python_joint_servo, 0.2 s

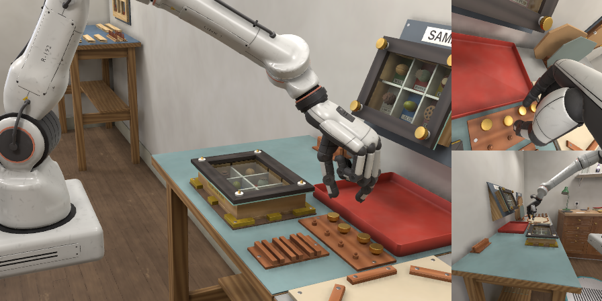R joints 22 18 102 -38 33 36, 651 -277 101, 0 0 -100, 71 -71 0, 17, tips 21 39 177, 22 93 178, 9 62 106, -14 57 94, -30 55 85. Torso joints 469. Base. Camera 14 -1145 555, 37 87 -33, 92 -39 1
arm.servo_j([0.388, 0.308, 1.787, -0.663, 0.572, 0.637])
arm.gripper.move(0.017)
arm.move_thumb(0.021, 0.039, 0.177)
arm.move_index(0.022, 0.093, 0.178)
arm.move_middle(0.009, 0.062, 0.106)
arm.move_ring(-0.014, 0.057, 0.094)
arm.move_little(-0.030, 0.055, 0.085)
torso.move(0.469)
base.move(0.000, 0.000, 0.000)

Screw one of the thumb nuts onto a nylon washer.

arm.servo_j([0.388, 0.320, 1.797, -0.678, 0.550, 0.666])
arm.move_thumb(0.022, 0.039, 0.176)
arm.move_middle(0.009, 0.061, 0.106)
